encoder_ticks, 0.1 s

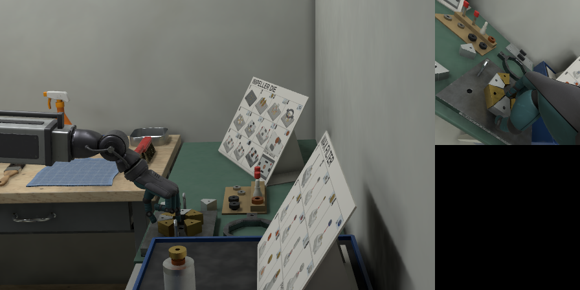R joints 33 85 22 -3 -47 5, 565 -331 953, 0 0 -100, 80 -60 1, 27, tips 15 16 122, 15 79 123, 6 36 86, -9 31 78, -18 32 70. Torso joints 700. Base. Camera -108 -1662 1573, 51 81 -28, 84 -54 -4
2428,3010,22,2014,1509,2102,27,15,16,122,15,79,123,6,36,86,-9,31,78,-18,32,70,700,0,0,2048

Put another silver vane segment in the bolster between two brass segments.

2410,3038,24,1979,1482,2151,26,15,16,122,15,79,123,6,37,87,-9,31,78,-18,33,71,700,0,0,2048
